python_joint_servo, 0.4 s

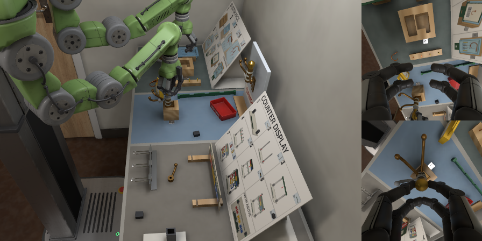R joints -44 7 54 50 123 144 118, 430 140 144, 0 0 -100, 66 75 0, 20, tips 20 -18 146, 18 18 146, -18 5 141, -18 -5 141. L joints 25 -6 77 44 64 -153 -152, 485 385 190, 0 0 -100, 98 -20 0, 31, tips 18 24 130, 18 -24 131, -18 -24 131, -18 24 131. Torso joints 731. Base. Camera 423 -817 887, 3 72 -69, 100 -5 0
right.servo_j([-0.772, 0.123, 0.940, 0.878, 2.139, 2.518, 2.061])
right.gripper.move(0.020)
right.move_thumb(0.020, -0.018, 0.146)
right.move_index(0.018, 0.018, 0.146)
right.move_middle(-0.018, 0.005, 0.141)
right.move_ring(-0.018, -0.005, 0.141)
left.servo_j([0.433, -0.113, 1.351, 0.762, 1.118, -2.666, -2.653])
left.gripper.move(0.031)
left.move_thumb(0.018, 0.024, 0.130)
left.move_index(0.018, -0.024, 0.131)
left.move_middle(-0.018, -0.024, 0.131)
left.move_ring(-0.018, 0.024, 0.131)
torso.move(0.731)
base.move(0.000, 0.000, 0.000)

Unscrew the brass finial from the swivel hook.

right.servo_j([-0.787, 0.147, 1.022, 0.700, 2.247, 2.375, 1.273])
right.gripper.move(0.005)
right.move_thumb(0.018, 0.012, 0.130)
right.move_index(0.018, -0.024, 0.121)
right.move_middle(-0.018, -0.021, 0.124)
right.move_ring(-0.018, 0.022, 0.123)
left.servo_j([0.433, -0.109, 1.313, 0.799, 1.125, -2.675, -2.646])
left.gripper.move(0.032)
left.move_thumb(0.018, 0.023, 0.130)
torso.move(0.736)
